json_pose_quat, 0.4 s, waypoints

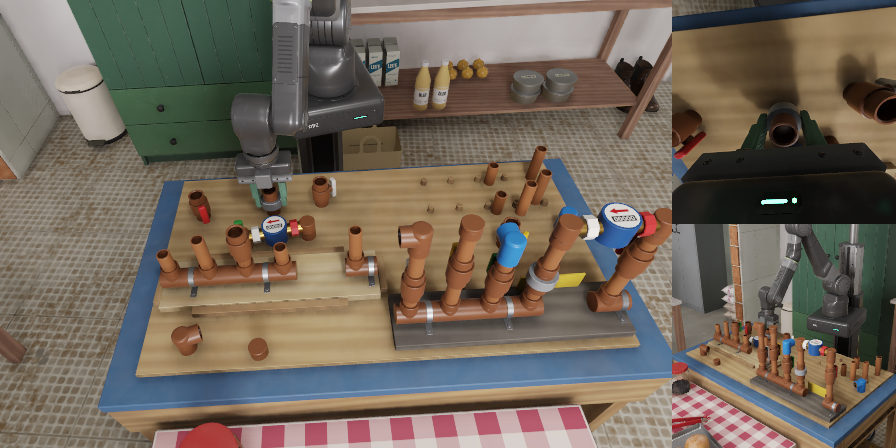R 421 -223 51, 0 0 -100, 20 98 0, 46. Base. Camera 1144 -236 763, -65 14 -75, 25 97 -3
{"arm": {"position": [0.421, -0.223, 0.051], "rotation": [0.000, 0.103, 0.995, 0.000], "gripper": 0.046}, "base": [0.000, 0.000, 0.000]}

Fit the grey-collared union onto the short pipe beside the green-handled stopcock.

{"arm": {"position": [0.432, -0.223, 0.100], "rotation": [0.000, 0.073, 0.997, 0.001], "gripper": 0.036}}
